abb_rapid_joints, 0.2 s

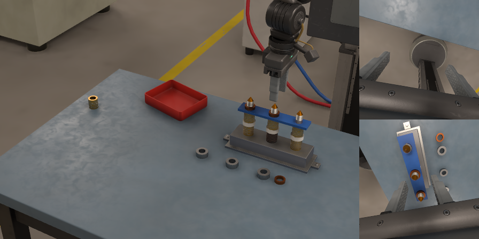R joints 121 11 -118 88 -70 31 -102, 560 -120 1057, 1 0 -100, 100 -4 1, 47. L joints 136 36 -100 140 -72 37 -163, 346 215 1117, 0 0 -100, 0 -100 0, 110. Torso joints 715. Base. Camera 1846 272 1851, -74 -39 -55, -46 89 -1
T_ROB_R: MoveAbsJ [121.3,10.7,-117.6,88.3,-69.8,30.9,-102.1], vmax, fine, tool0;
T_ROB_R: g_MoveTo 46.7;
T_ROB_L: MoveAbsJ [135.6,36.2,-99.8,140.1,-71.7,36.7,-163.2], vmax, fine, tool0;
T_ROB_L: g_MoveTo 110.0;
Set_torso [715.1];
Set_base [0.0,0.0,0.0];

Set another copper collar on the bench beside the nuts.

T_ROB_R: MoveAbsJ [119.5,12.5,-117.2,92.2,-68.8,27.8,-99.8], vmax, fine, tool0;
T_ROB_L: MoveAbsJ [135.6,36.2,-99.9,140.1,-71.7,36.7,-163.2], vmax, fine, tool0;
